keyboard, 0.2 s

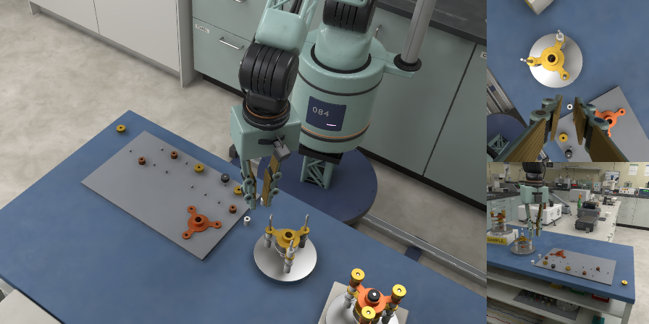R 71 935 781, 1 100 -1, -96 0 -29, 23. Base. Camera 1939, 3 73 69, 100 -4 0

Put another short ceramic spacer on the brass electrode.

> a12 f39 w19
